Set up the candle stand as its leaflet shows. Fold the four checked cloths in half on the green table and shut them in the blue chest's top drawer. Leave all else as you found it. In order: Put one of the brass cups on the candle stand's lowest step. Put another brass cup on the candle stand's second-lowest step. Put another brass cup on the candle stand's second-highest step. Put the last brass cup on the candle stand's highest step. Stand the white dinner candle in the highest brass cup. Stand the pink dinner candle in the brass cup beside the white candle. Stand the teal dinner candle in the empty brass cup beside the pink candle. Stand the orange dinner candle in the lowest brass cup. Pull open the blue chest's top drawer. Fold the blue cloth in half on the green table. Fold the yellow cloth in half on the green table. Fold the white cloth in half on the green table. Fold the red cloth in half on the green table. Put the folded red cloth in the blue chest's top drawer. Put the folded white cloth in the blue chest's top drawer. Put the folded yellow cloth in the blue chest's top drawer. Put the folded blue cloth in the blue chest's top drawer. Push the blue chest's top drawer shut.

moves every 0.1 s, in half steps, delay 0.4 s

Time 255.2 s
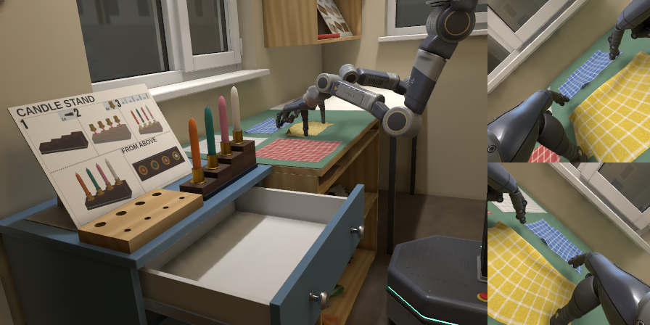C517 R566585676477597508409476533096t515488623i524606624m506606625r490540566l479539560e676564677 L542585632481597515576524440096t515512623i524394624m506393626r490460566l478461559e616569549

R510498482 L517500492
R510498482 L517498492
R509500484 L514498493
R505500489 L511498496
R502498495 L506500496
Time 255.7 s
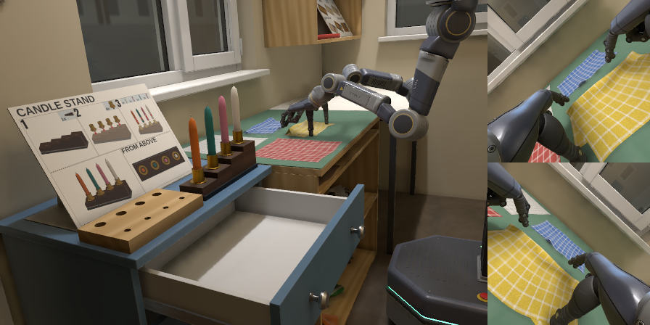C517 R568585671477597508409476533096t515488623i524606624m506606625r490540566l479539560e677565675 L546585629481597515576524440096t515512623i524394624m506393626r490460566l478461559e619571547

R503498497
hold
hold
hold
hold
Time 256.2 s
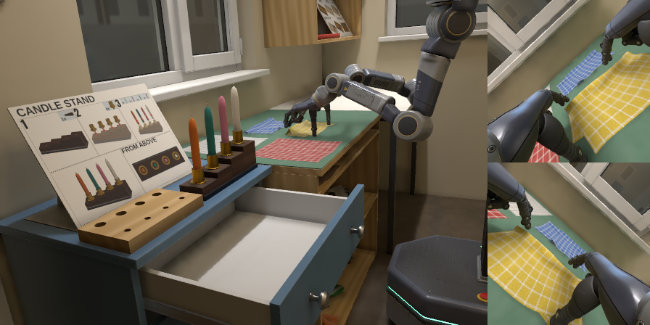C517 R569585668477597508409476533096t515488623i524606624m506606625r490540566l479539560e678566673 L549585628481597515576524440096t515512623i524394624m506393626r490460566l478461559e623572547

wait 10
R500494500 L503494499
R500488500 L502488501
R497486507 L494488504
R494490515 L488490508
R492494518 L483494508
R491498520 L481496509
R492498523 L481498509
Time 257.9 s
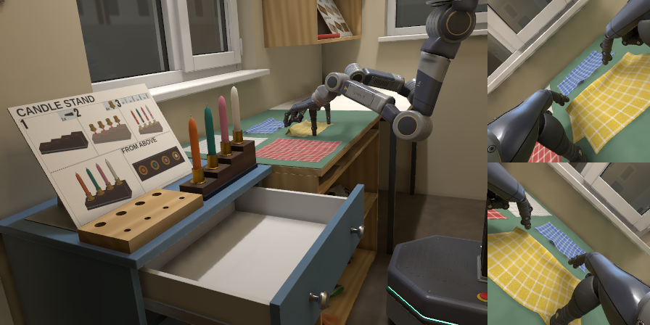C517 R569584668477597508409476533096t515488623i524606624m506606625r490540566l479539560e678566673 L549584628481597515576524440096t515512623i524394624m506393626r490460566l478461559e622572547

R492498523 L483498510
R491498520 L483498510
R491500520 L483498510
R493504516 L483504508
R494510513 L489512506
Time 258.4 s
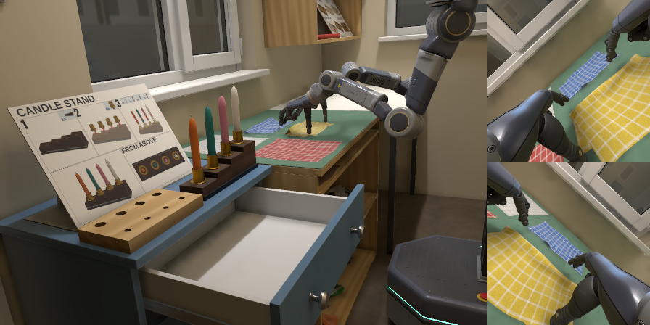C517 R567583672478597508409476533096t515488623i524606624m506606625r490540566l479539560e676564676 L545583630481597515576524440096t515512623i524394624m506393626r490460566l478461559e616570548

R499512506 L497512503
R502510501 L500510500
R503506499
hold
hold
